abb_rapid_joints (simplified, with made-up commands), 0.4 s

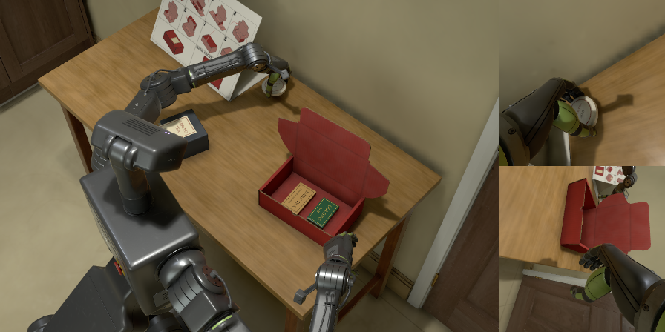R joints 39 84 -39 130 79 -42 -42, 437 -268 109, 60 -14 -79, 24 97 1, 50, tips 15 14 124, 21 79 125, 4 79 125, -12 80 122, -27 82 109. L joints 68 45 -56 68 46 -71 38, 649 386 53, 0 0 -100, -94 -34 0, 71, tips 15 0 125, 21 -84 125, 4 -88 125, -12 -85 122, -27 -85 109. Torso joints 326. Base. Camera -154 -780 1497, 31 52 -80, 85 -52 -1
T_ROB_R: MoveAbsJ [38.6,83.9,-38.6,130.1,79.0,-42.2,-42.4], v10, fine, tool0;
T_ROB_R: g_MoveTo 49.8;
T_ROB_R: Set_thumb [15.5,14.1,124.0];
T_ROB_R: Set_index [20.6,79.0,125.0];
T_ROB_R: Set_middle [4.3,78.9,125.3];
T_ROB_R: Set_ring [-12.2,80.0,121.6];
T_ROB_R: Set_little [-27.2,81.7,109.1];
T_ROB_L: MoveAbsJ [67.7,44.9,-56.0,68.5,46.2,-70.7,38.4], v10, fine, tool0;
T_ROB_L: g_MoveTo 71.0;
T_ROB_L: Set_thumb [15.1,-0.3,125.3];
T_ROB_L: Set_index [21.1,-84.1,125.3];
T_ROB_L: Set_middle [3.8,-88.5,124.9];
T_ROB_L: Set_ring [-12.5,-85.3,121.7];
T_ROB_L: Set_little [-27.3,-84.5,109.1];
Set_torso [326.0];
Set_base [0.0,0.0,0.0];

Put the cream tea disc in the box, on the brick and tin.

T_ROB_R: MoveAbsJ [38.5,84.0,-38.6,130.1,79.0,-42.2,-42.4], v10, fine, tool0;
T_ROB_R: g_MoveTo 49.5;
T_ROB_R: Set_thumb [15.9,14.2,123.6];
T_ROB_R: Set_index [20.6,78.3,124.8];
T_ROB_R: Set_middle [4.4,78.3,125.0];
T_ROB_R: Set_ring [-12.2,79.6,121.1];
T_ROB_R: Set_little [-27.2,81.9,109.1];
T_ROB_L: MoveAbsJ [62.8,56.7,-52.7,91.2,53.8,-73.9,36.2], v300, fine, tool0;
T_ROB_L: g_MoveTo 56.3;
T_ROB_L: Set_thumb [14.7,-18.7,125.8];
T_ROB_L: Set_index [20.4,-71.8,124.4];
T_ROB_L: Set_middle [3.8,-84.4,124.5];
T_ROB_L: Set_ring [-12.6,-81.7,121.5];
T_ROB_L: Set_little [-27.5,-85.0,109.1];
